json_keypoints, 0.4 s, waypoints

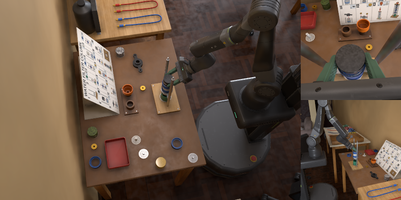R 498 -148 210, 73 0 -69, 0 -100 0, 51. Base. Camera 768 539 1499, -11 -42 -90, -98 19 3
{"arm": {"points": [410.9, -147.1, 292.2, 498.4, -112.1, 209.8, 498.2, -183.1, 210.0]}, "base": [0.0, 0.0, 0.000]}

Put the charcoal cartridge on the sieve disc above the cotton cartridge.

{"arm": {"points": [410.2, -147.8, 287.2, 497.8, -107.0, 205.4, 498.0, -188.1, 205.3]}, "base": [-0.1, 0.2, -0.001]}
